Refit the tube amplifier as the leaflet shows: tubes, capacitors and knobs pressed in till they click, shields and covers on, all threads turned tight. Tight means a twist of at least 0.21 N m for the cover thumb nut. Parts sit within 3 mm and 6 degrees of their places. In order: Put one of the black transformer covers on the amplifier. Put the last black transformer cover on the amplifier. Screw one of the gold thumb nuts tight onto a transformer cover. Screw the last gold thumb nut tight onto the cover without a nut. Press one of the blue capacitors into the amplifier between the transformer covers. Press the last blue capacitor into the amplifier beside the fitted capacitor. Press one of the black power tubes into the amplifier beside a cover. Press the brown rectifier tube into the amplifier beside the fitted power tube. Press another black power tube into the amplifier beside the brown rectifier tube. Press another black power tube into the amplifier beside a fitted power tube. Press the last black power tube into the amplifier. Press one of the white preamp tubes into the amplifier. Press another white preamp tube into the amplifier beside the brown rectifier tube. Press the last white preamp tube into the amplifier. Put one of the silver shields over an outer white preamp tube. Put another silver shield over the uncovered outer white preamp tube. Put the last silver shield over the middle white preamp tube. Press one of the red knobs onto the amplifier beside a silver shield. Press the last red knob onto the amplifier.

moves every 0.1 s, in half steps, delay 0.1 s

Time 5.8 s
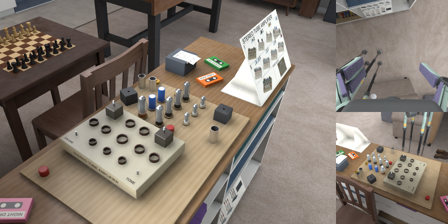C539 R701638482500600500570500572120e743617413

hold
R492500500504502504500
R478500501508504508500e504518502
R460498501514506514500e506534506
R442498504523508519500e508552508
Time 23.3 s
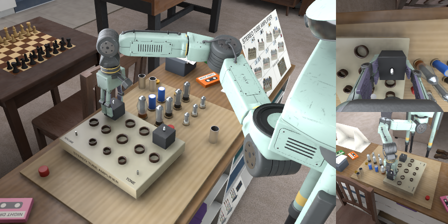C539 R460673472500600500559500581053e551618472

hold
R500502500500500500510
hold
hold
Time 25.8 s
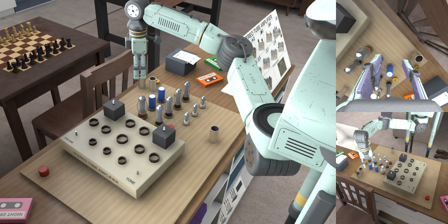C539 R480660513500600500483500599050e559618473

R534520571502458500500
R534520571500458500495
R536520573500458500500
R534520571502460500500
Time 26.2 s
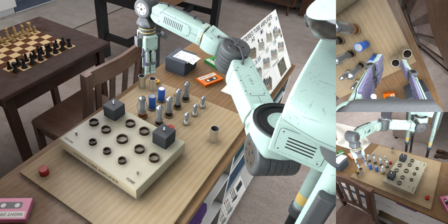C539 R487664527500600500456500590043e557621474

R534524569502460500500
R530530565502462500500
R521540547502472500500
R509542526502486500500
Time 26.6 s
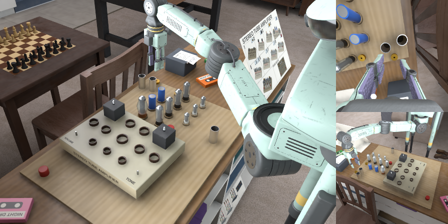C539 R495669543500600499430501571039e549624473

R502530510
hold
R500500500502500500500
hold
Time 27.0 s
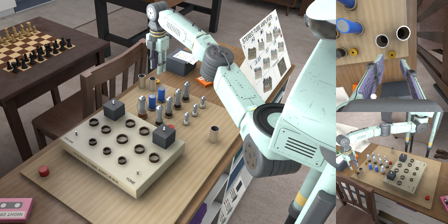C539 R497675547500600499426500567039e546627473

hold
R500518498
R500538496e520512507
R502558496
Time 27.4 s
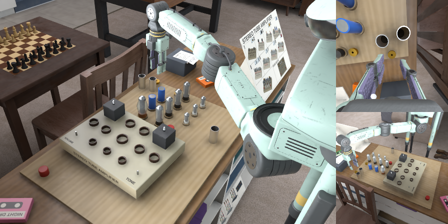C539 R497675547500600500425500567039e548628473

R500566498
R500560500
R500548500500500500477
R500524500
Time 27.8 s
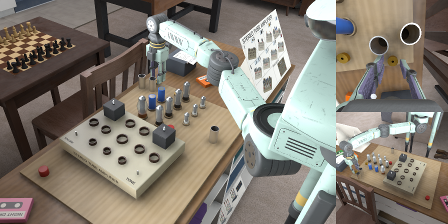C539 R497688546500600500426500567039e552633475

R500510500
hold
R500500500
hold
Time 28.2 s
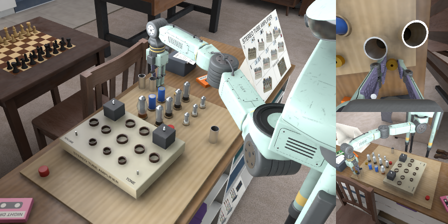C539 R497692546500600500426500567026e552635475

hold
hold
hold
R500476500
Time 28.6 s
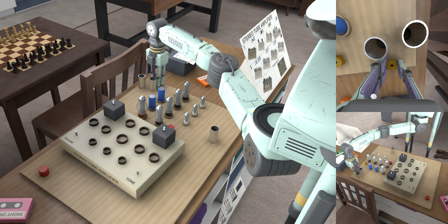C539 R497692546500600500426500567025e552635475

R500448500
R498416494500496500500
R494404484500492500500
R483402466500482500500e506448496
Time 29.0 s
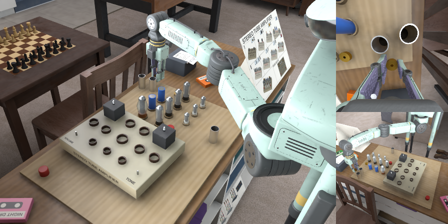C539 R497682546500600500425500566025e552631474

R474412449500474500500e518452497
R470434435500466500500e530462499
R468454427498462500500e530474499
R468474425498460500500
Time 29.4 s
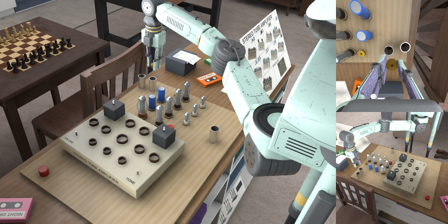C539 R492665537500600501415499553025e555621474

R466482427498462500500
R466486425498460500500
R466486425498460500500e506492500
R466488425498460500500e504488498
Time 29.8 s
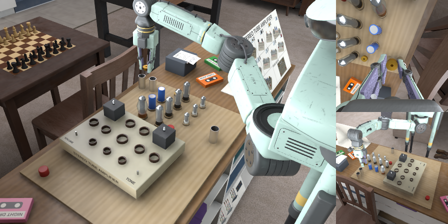C539 R485660521500600501404500527025e560619474

R466486425498462500500
R464486425498462500500
R466486427498460500500
R464486425498460500500
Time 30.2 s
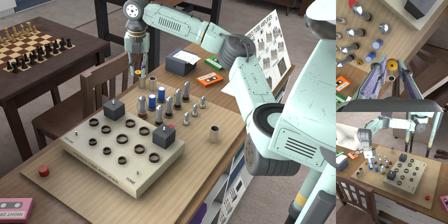C539 R479657506500600501400500500025e560617473

R466484423500460500500e484490496
R466484425500460500500e480488495
R466486427500462500500e476492495
R466486425498462500500e472498495
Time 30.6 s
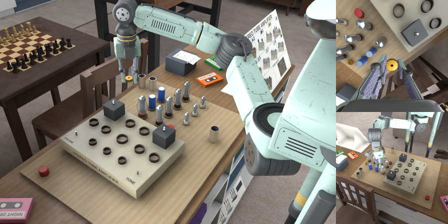C539 R472655492500600501403500475025e557616473

R466488425498462500500e472494493
R468500429498462500500e472502495
R470516435500464500500e474508497
R479534457500476500500e482516501
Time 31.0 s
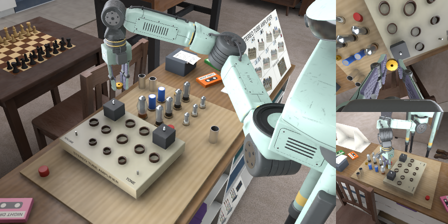C539 R465652475500600500415500447025e552615471

R491540482
R498528496
R500510500
R500500500500500500500
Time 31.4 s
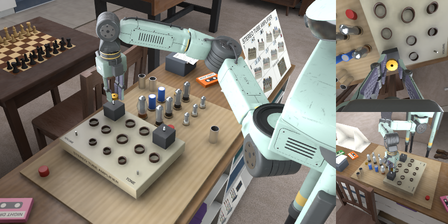C539 R462659470500600500421500438025e550619472

hold
R500500502
R494502508
R490502516
R492506512
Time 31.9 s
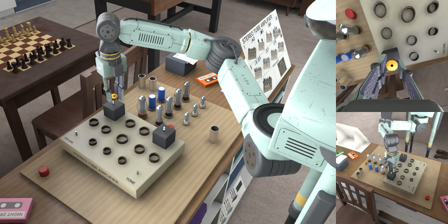C539 R462659470500600500421500438025e549619472

R498510506
R500516500
R500516500
R500512500
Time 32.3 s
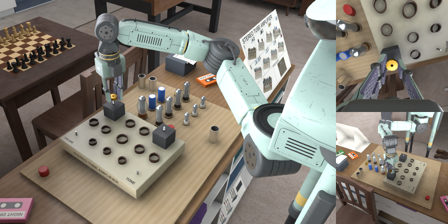C539 R461661472500600500421500438025e549620472

hold
hold
hold
R500506500
R500512500
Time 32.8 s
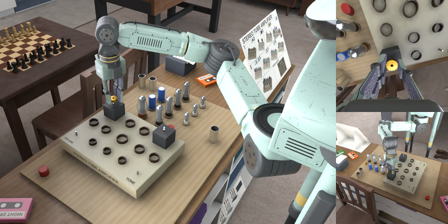C539 R461663472500600500421500438025e549621472

R500512500
R500508500500502500500
R500504500500516500500e504496500
R498502500500534500500
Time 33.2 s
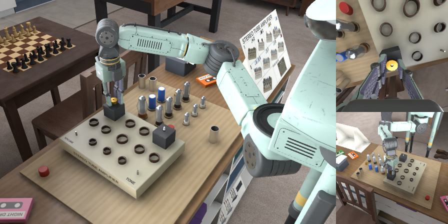C539 R461665472500600500421500438025e549623472

R498502500500568500500e502490498
R500502500500598500500
R500502502500614500500e504486498
R500502502500618500500
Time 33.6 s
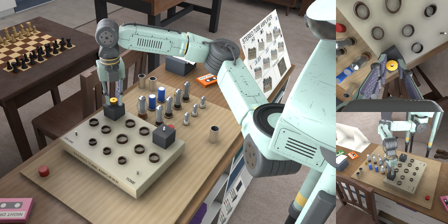C539 R461665472500600500403500477025e549621472

R500502502500614500500e508484498
R502502502500616500500
R502502502500618500500e506480496
R504502502500618500500
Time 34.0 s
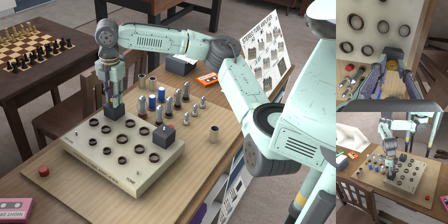C539 R460665472500600500417500555025e550618472

R504502502500616500500e506480496
R506502502500616500500
R506502502500616500500e506480496
R506502500500618498500e506476494
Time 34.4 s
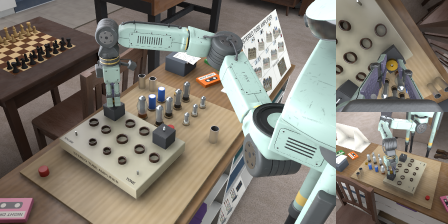C539 R460665472499600500484500599025e550614471

R506502500500618498500
R506502498500618498500e504476492
R508502498500614498500
R508502498498618498500e502498500
